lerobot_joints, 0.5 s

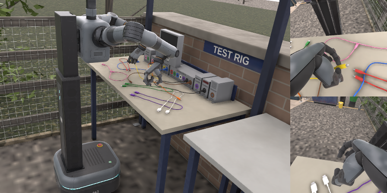R joints 68 110 -88 120 -85 103 44, 280 -439 991, 4 -47 -88, -97 18 -14, 18, tips 17 22 108, 26 70 109, 6 44 75, -13 40 67. L joints 79 55 -92 89 -69 92 81, 428 166 930, 4 42 -91, 88 42 23, 0, tips 17 -34 108, 25 -55 109, 6 -45 63, -14 -43 56. Torso joints 676. Base. Camera -473 -1673 1568, 45 79 -41, 88 -47 7
{"right_j1.pos": 67.6, "right_j2.pos": 110.1, "right_j3.pos": -87.6, "right_j4.pos": 119.6, "right_j5.pos": -84.6, "right_j6.pos": 102.7, "right_j7.pos": 43.8, "right_grip.pos": 19, "right_thumb_x.pos": 17.0, "right_thumb_y.pos": 21.9, "right_thumb_z.pos": 107.5, "right_index_x.pos": 26.1, "right_index_y.pos": 70.2, "right_index_z.pos": 108.6, "right_middle_x.pos": 5.6, "right_middle_y.pos": 43.5, "right_middle_z.pos": 75.3, "right_ring_x.pos": -13.1, "right_ring_y.pos": 40.0, "right_ring_z.pos": 66.7, "left_j1.pos": 78.5, "left_j2.pos": 54.9, "left_j3.pos": -91.6, "left_j4.pos": 89.3, "left_j5.pos": -68.8, "left_j6.pos": 92.1, "left_j7.pos": 80.7, "left_grip.pos": 0, "left_thumb_x.pos": 16.7, "left_thumb_y.pos": -34.4, "left_thumb_z.pos": 107.5, "left_index_x.pos": 24.7, "left_index_y.pos": -55.3, "left_index_z.pos": 109.4, "left_middle_x.pos": 5.6, "left_middle_y.pos": -45.1, "left_middle_z.pos": 63.3, "left_ring_x.pos": -13.6, "left_ring_y.pos": -43.1, "left_ring_z.pos": 56.1, "t1.pos": 676.1, "forward.pos": 0.0, "left.pos": 0.0, "turn_left.pos": 0.0}

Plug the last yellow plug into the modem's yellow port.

{"right_j1.pos": 67.5, "right_j2.pos": 110.1, "right_j3.pos": -87.6, "right_j4.pos": 119.6, "right_j5.pos": -84.6, "right_j6.pos": 102.7, "right_j7.pos": 43.8, "right_grip.pos": 19, "right_thumb_x.pos": 17.1, "right_thumb_y.pos": 21.8, "right_thumb_z.pos": 108.3, "right_index_x.pos": 26.4, "right_index_y.pos": 70.2, "right_index_z.pos": 108.6, "right_middle_x.pos": 5.6, "right_middle_y.pos": 43.5, "right_middle_z.pos": 75.4, "right_ring_x.pos": -13.0, "right_ring_y.pos": 40.0, "right_ring_z.pos": 66.6, "left_j1.pos": 84.9, "left_j2.pos": 43.5, "left_j3.pos": -93.5, "left_j4.pos": 80.6, "left_j5.pos": -79.7, "left_j6.pos": 99.3, "left_j7.pos": 55.0, "left_grip.pos": 0, "left_thumb_x.pos": 18.8, "left_thumb_y.pos": -45.7, "left_thumb_z.pos": 102.1, "left_index_x.pos": 23.7, "left_index_y.pos": -43.5, "left_index_z.pos": 101.9, "left_middle_x.pos": 5.6, "left_middle_y.pos": -45.1, "left_middle_z.pos": 63.2, "left_ring_x.pos": -13.4, "left_ring_y.pos": -42.6, "left_ring_z.pos": 56.5, "t1.pos": 676.2, "forward.pos": -0.1, "left.pos": 0.0, "turn_left.pos": 0.0}
